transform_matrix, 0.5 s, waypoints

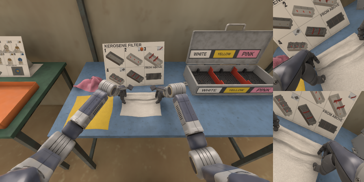R 636 -134 15, 1 21 -98, 100 -4 0, 19, tips 16 25 123, 16 74 124, 6 44 72, -10 40 64, -21 39 58. L 644 75 15, -1 -21 -98, -100 4 0, 29, tips 16 -14 124, 16 -74 125, 6 -44 72, -10 -40 64, -21 -39 58. Base. Head 0 45. Camera 115 0 616, 70 0 -71, 0 -100 0
right matrix: 0.036 0.999 0.005 0.636 0.977 -0.036 0.212 -0.134 0.212 -0.003 -0.977 0.015; gripper: 0.019; thumb: 0.016 0.025 0.123; index: 0.016 0.074 0.124; middle: 0.006 0.044 0.072; ring: -0.010 0.040 0.064; little: -0.021 0.039 0.058
left matrix: -0.041 -0.999 -0.009 0.644 -0.978 0.042 -0.205 0.075 0.205 0.000 -0.979 0.015; gripper: 0.029; thumb: 0.016 -0.014 0.124; index: 0.016 -0.074 0.125; middle: 0.006 -0.044 0.072; ring: -0.010 -0.040 0.064; little: -0.021 -0.039 0.058
base: 0.000 0.000 0.000
head: -0.002 0.786

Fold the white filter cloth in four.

right matrix: 0.036 0.999 0.006 0.636 0.977 -0.036 0.212 -0.134 0.212 -0.002 -0.977 0.014; gripper: 0.008; thumb: 0.015 0.032 0.123; index: 0.015 0.066 0.124; middle: 0.006 0.044 0.066; ring: -0.010 0.040 0.059; little: -0.020 0.040 0.054
left matrix: -0.041 -0.999 -0.010 0.645 -0.978 0.042 -0.205 0.075 0.205 0.001 -0.979 0.013; gripper: 0.039; thumb: 0.015 -0.006 0.125; index: 0.015 -0.080 0.126; middle: 0.006 -0.043 0.073; ring: -0.010 -0.040 0.065; little: -0.021 -0.039 0.059
